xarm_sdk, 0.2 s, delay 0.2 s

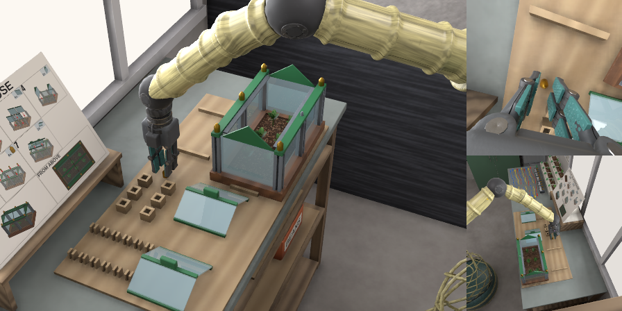R 855 -404 52, 0 0 -100, -89 45 0, 25. Camera 701 896 1188, -2 -76 -65, -100 3 -1
arm.set_servo_cartesian([854.5, -404.2, 51.8, 179.8, -0.2, -116.7])
arm.set_gripper_position(190)

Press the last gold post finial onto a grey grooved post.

arm.set_servo_cartesian([854.5, -403.6, 30.5, 179.9, -0.1, -116.7])
